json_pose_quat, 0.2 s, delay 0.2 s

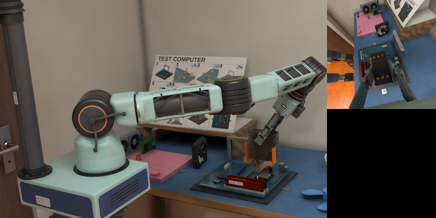R 596 -219 150, 1 58 -81, 100 0 0, 45. Base. Camera -940 -894 726, 79 55 -27, 55 -83 -8
{"arm": {"position": [0.596, -0.219, 0.150], "rotation": [0.214, -0.674, -0.672, -0.218], "gripper": 0.045}, "base": [0.000, 0.000, 0.000]}

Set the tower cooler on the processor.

{"arm": {"position": [0.596, -0.221, 0.149], "rotation": [0.215, -0.673, -0.675, -0.214], "gripper": 0.036}}
